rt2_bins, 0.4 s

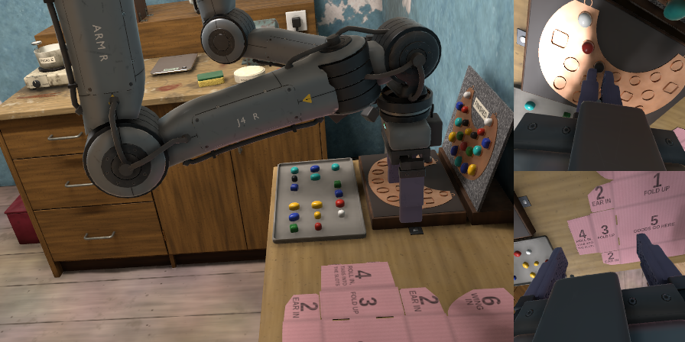R 358 -173 201, 0 0 -100, 0 -100 0, 94. L 424 170 63, 0 0 -100, 25 -97 0, 9. Base. Camera 247 -813 609, -13 87 -48, 99 7 -13

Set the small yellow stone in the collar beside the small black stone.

0 128 128 128 128 128 128 0 79 102 131 128 128 111 195 128 128 128
